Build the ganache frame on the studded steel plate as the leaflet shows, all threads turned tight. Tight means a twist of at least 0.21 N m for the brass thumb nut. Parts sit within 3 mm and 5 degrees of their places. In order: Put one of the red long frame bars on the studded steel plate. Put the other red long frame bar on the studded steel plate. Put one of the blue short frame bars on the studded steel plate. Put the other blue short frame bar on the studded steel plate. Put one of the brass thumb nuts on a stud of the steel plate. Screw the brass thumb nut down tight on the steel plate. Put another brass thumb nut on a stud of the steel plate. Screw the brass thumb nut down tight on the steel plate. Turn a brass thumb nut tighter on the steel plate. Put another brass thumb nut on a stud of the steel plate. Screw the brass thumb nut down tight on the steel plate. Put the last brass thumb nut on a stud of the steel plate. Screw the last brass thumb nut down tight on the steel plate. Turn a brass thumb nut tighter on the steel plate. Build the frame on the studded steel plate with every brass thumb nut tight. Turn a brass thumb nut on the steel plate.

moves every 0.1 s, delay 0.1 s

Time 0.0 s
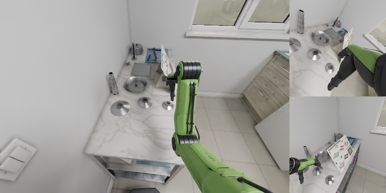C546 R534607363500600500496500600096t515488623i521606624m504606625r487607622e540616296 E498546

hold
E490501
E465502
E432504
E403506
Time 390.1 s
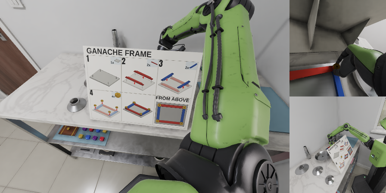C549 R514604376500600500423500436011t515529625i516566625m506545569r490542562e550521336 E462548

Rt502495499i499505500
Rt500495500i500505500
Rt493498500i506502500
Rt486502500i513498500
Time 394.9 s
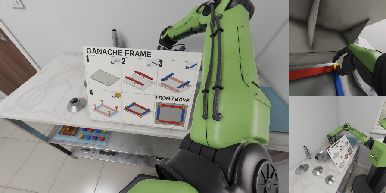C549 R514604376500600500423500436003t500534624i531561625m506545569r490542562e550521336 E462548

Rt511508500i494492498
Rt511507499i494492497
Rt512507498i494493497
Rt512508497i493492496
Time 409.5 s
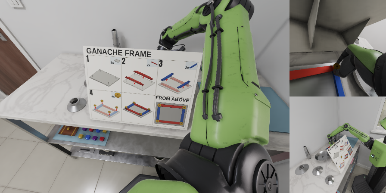C549 R514604376500600500423500436011t514530624i515567625m507544571r490541563e550521336 E462548

Rm500500497
Rm500500497r500500497
hold
Rm500500497r500501497
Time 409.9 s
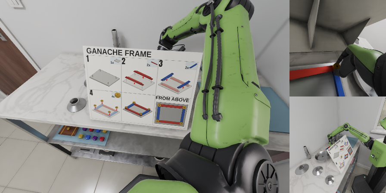C549 R514604376500600500423500436011t515530624i516567625m507544568r490541560e550521336 E462548

hold
hold
Rm500501497r500501498
hold
hold
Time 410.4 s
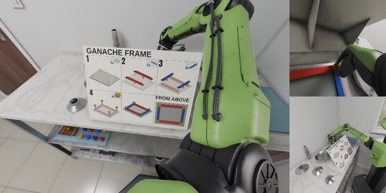C549 R514604376500600500423500436011t515530624i516567625m507544565r490542557e550521336 E462548

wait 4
Rt501508498i501492498m500500501r500500501
Rt500497500i500503500m500500502r500499502
Rt499495500i501505500m500500503
Rt494497500i506503500r500499502
Rt488502500i512499500m500500502r500500502
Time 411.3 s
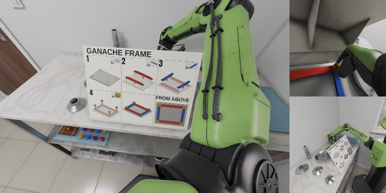C549 R514604376500600500423500436015t514527625i516569625m507545564r490542558e550521336 E462548

Rt485507500i515494500m500500502r500500502
Rt488509500i511492500r500500502
Rt496509500i503491500m500500502
Rt505511499i496489498r500500501
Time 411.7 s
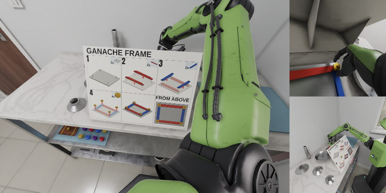C549 R514604376500600500423500436010t499531625i531566626m507545567r490541560e550521336 E462548

Rt511513499i493487497r500500501
Rt512508500i494491497
Ri495492497
Rt511507499i494492497m500500501
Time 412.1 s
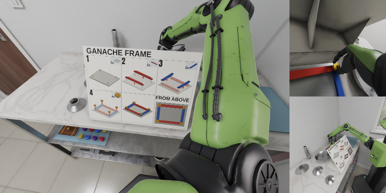C549 R514604376500600500423500436002t500536625i529560626m507545568r490541561e550521336 E462548

Rt513508498i494492497r500500501
Rt513509497i493492496
Rt514510496i493491496
Rt513511496i493490496
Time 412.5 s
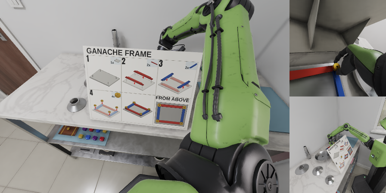C549 R514604376500600500423500436007t504532625i525563626m507545569r490541562e550521336 E462548

Rt512513496i494489497
Rt510514496
Rt504500500i497501500
Rt502497500i499504500
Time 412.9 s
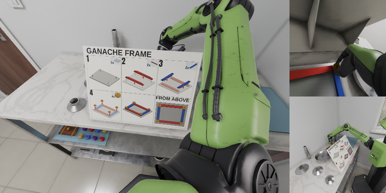C549 R514604376500600500423500436011t514529625i516567626m507545569r490541562e550521336 E462548

Rt501496500i499505500
Rt497497500i503503500
Rt490500500i510500500
Rt484505500i515495500
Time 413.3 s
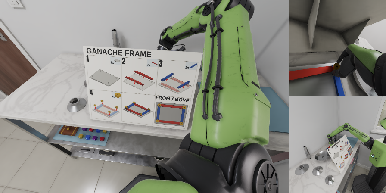C549 R514604376500600500423500436017t516526625i515571626m507545569r490541562e550521336 E462548

Rt484508499i515492499
Rt492510499i508491499
Rt501511499i499490498
Rt509513499i493488497
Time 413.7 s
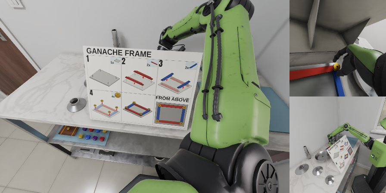C549 R514604376500600500423500436007t498532625i532564625m507545569r490541562e550521336 E462548

Rt510512499i493488497
Rt511508500i495492498
Ri495492498
Rt511508499i494493497
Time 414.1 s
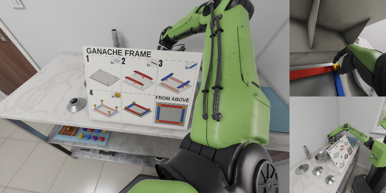C549 R514604376500600500423500436002t501536625i529560625m507545569r490541562e550521336 E462548

Rt512508498
Rt512509497i494492496
Rt512510497i494491497
Rt511511497
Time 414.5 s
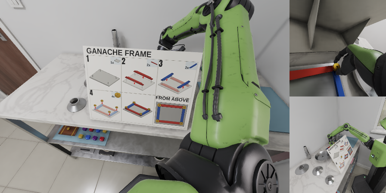C549 R514604376500600500423500436007t504532625i526563625m507545569r490541562e550521336 E462548

Rt510512497i495490497
hold
Rt500498499i499503499
Rt499496499i502505500
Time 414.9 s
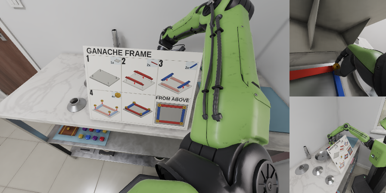C549 R514604376500600500423500436011t510530625i519566626m507545569r490541562e550521336 E462548

Rt497497499i503504500
Rt494500500i506501500
Rt491504500i509497500
Rt490507500i510494500
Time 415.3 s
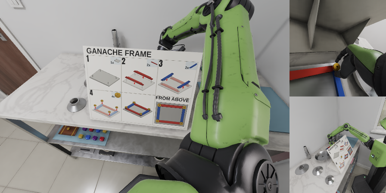C549 R514604376500600500423500436016t507527624i523570626m507545569r490541562e550521336 E462548

Rt493508500i506493500
Rt500509500i500492499
Rt507511500i495489498
Rt511512499i493488497
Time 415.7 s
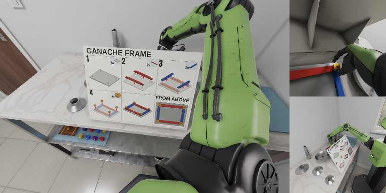C549 R514604376500600500423500436004t498534625i531562625m507545569r490541562e550521336 E462548

Rt512508500i495492498
Rt511507500
hold
hold
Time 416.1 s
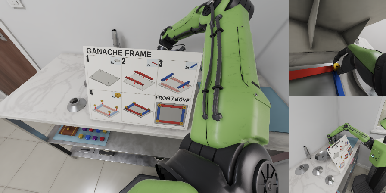C549 R514604376500600500423500436002t501536625i529560626m507545569r490541562e550521336 E462548

Rt510508499i496492497
hold
hold
Ri496492497
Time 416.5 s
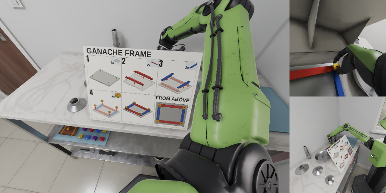C549 R514604376500600500423500436004t502534625i528561626m507545569r490541562e550521336 E462548

hold
Rt506511498i497491497
Rt501505499i500497499
Rt497499500i504503500
